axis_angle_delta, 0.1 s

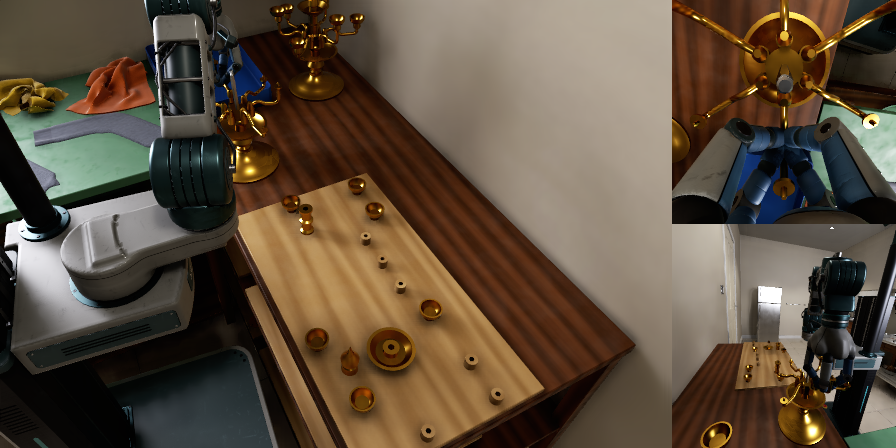R 343 475 207, -1 2 -100, -86 50 1, 1, tips 0 -10 155, 10 0 155, 0 10 155, -10 0 155. Base. Camera 223 -656 853, 24 65 -72, 94 -35 -1

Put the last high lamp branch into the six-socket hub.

position: 0.0 0.0 -0.5; rotation: -0.34 -0.88 -0.33 0.1; gripper: 0.0; thumb: 0.0 2.6 -1.9; index: -3.6 0.0 -3.1; middle: 0.0 -3.6 -3.1; ring: 3.6 0.0 -3.2
base: 0.0 0.0 0.0
